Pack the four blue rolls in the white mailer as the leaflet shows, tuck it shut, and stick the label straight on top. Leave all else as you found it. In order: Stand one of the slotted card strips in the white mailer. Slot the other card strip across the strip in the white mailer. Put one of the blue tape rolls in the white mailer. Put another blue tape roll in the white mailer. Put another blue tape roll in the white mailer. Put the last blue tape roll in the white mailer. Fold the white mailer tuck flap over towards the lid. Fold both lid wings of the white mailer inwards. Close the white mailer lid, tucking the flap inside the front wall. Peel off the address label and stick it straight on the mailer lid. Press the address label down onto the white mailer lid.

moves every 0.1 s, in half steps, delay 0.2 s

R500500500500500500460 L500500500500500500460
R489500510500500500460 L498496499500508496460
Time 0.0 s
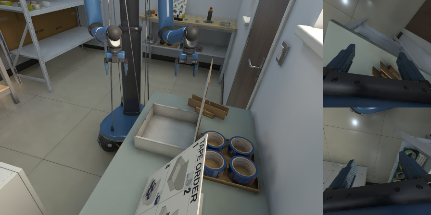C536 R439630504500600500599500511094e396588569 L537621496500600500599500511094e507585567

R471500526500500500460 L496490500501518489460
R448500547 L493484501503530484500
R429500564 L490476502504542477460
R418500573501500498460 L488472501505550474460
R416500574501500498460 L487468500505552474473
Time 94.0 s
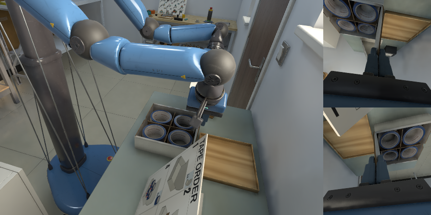C536 R535594364508593537403499524007e455540372 L552594433481571432596500474006e485559488

R487500505500544500500 L488502501500458500500
R486502507500552500500 L487502500500452500500
R488502508500554500500 L485504500500448500500
R490502508501552498500 L486504498500448500500
R491502509504552495500 L486504496500450500500
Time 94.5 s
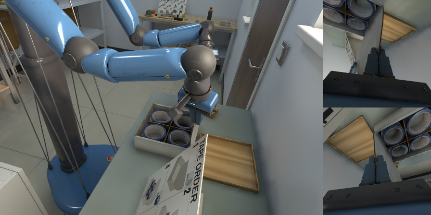C536 R532594365521593531418500557007e447552375 L550594433506571430600500509006e473569490

R494502508509552491500 L487504494500450500500
R496502509511550485500 L488504492502448501500
R496502509513550482500 L488504492502448501500
R496502509513550477500 L489502491500450500500
R499504508511548476500 L492502490500450500500
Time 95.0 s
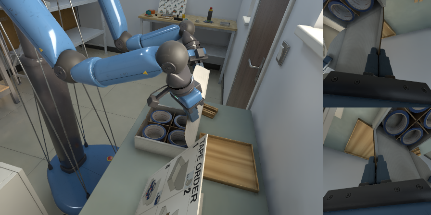C536 R530594368538590522449501586007e436564381 L547594432535571439587500550007e454578491

R500504509509548476500 L492502490502448501500
R499506511505548474500 L492504490500448500500
R496508509504548473500 L487506490500450496500
R491510511502546472500 L482508492498452490500
R483514514498546471500 L472510494494454484500
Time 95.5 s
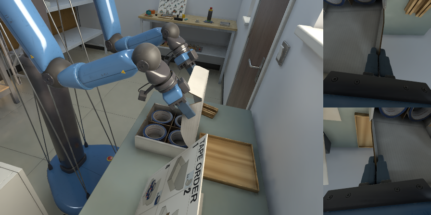C536 R528593371564577502495501600007e420574390 L543594430562570464550500586007e444580490

R474520514497542468500 L463514499491460476500
R462526516498536462500 L454520503488468468500
R454532514496526456500 L448526507487480461500
R449540512492512455500 L449532512488492459500
R455540508491504463500 L456532511490498465500
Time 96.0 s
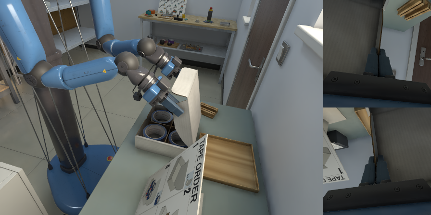C536 R521595376579556476530499596007e398581399 L535597429583554484518501598007e432582494

R469536506495502473500 L471528506493500473500
R480530504498502481500 L482522505496500480500
R483530503499502484500 L485522504497498483500
R484530501498502486500 L485520504497498483500
R484528501498502486500 L487518505496498485500
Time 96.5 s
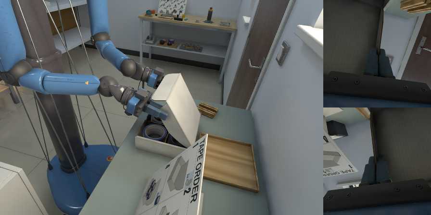C536 R510602379592522469533495594007e377582401 L523604432596522483517506598006e421582506

R487528500499500488500 L489518504497498488500
R488528501500500491500 L490516502499498488500
R488530501501502489500 L490516502497498488500
R488530501499502488500 L490516502497500488500
R487532500497500488500 L489518504497500488500
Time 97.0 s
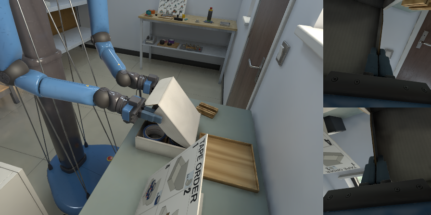C536 R506607380594507468533494594007e373582401 L519609433598507482517506598006e421582508

R484536501497500483500 L487522505494498484500
R485536504499498484500 L488522503495498482500
R494524504499498493500 L495512502
hold
hold
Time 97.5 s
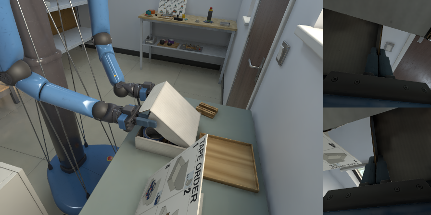C536 R502613381594490468531492595007e375582401 L515615434598491482519508598006e422582506

hold
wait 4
R500500500500500500500
hold
hold
R500502500 L502498501
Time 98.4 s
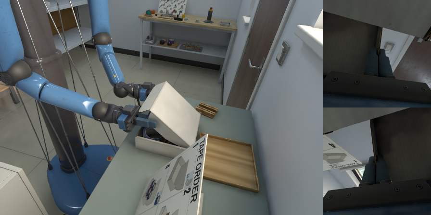C536 R502613381594491468531492595007e375582401 L515614434598492482519508598006e422582506

hold
R498500499500500500500
hold
hold
hold
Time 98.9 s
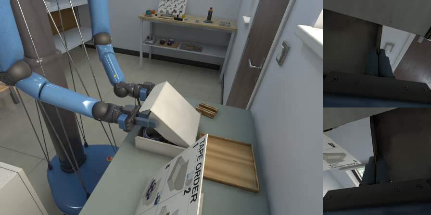C536 R502613381595491469531493595007e375582401 L516614434598492482519508598006e422582506

R498500499501500498540
R498500499501500498540
R500500500501500498540
R500500500501500498540
R499500502500500500540 L500500500
R499498502500500500529
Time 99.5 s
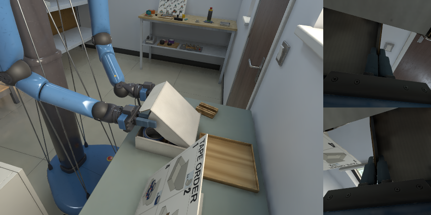C536 R502613381595491469531493595016e375582401 L516614434598492482518508598006e422582506

hold
hold
R492504503502500501500
R468512512
R443516520504502502500
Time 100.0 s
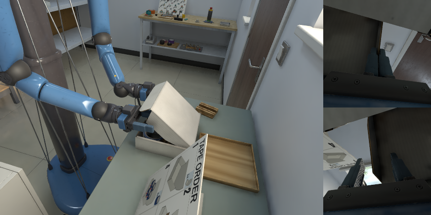C536 R502613381595491469531493595060e375582401 L516614434598492482518508598006e422582506

R423512524512504503500
R423502524520508505500
R442496517529512509500
R462492511536514512500
R474484510543518513500
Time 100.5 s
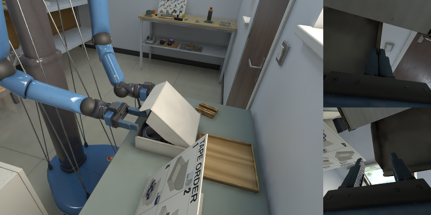C536 R488615385594495466533487593060e361580398 L516614434598492482518508598006e422582506

R482478510546520514500
R491476509547522517500
R499474511547524517500
R510476516548526520500
R518478519549526522500
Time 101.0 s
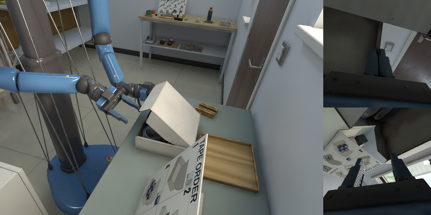C536 R479611389586521454550460576060e355578391 L516614434598492482518508598006e422582506

R525480522549526522500
R529478522549526522500
R531478523547524522500
R530478525547524522500
R530478527549524522500
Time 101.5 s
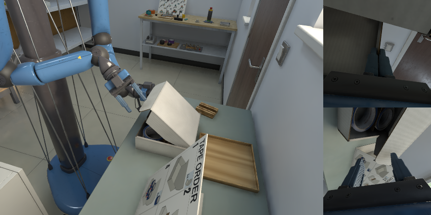C536 R484604394565562455576445534060e371582397 L516614434598492482518508598006e422582506

R529478529549524522500
R529478529546524523500
R529478529545522523500
R528494521536518517500
R524520509522510510500
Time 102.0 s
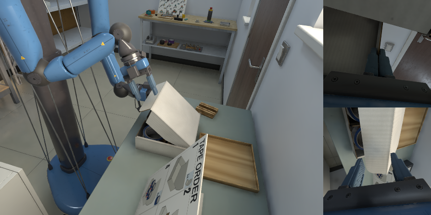C536 R492598402541589478590457492060e398581403 L516614434598492482518508598006e422582506

R520536500511504505500
R513536500
R507524499
R503510499
hold
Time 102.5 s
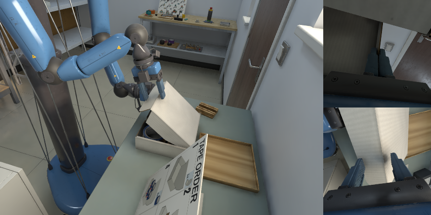C536 R498602404530595492592469476060e408579403 L516614434598492482518508598006e422582506

hold
hold
hold
R501502498
hold
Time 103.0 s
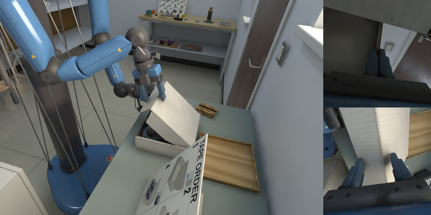C536 R499604404531595492592468476060e407579403 L516614434598492482518508598006e422582506

R503502499
hold
hold
hold
L500500500500498500518
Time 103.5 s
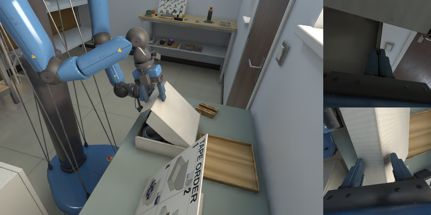C536 R499604404531595492592468476060e408579403 L516614434598492482518508598006e422582506

R500500500 L497500501
L480502504
R498500499 L458504510
L438506516
R497502501 L432508524
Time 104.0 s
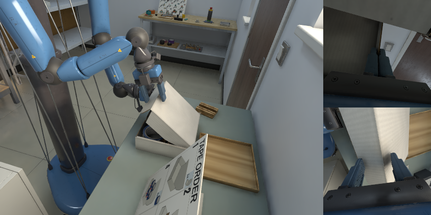C536 R499604404531595492592468476060e407579403 L515614434598492483518508598007e422582506

R493514501498500495500 L446514550
R488528503498500486500 L465514576
R488538503496500480500 L474504587
R489540504494500480500 L475492583
R490540502494500480500 L481488566
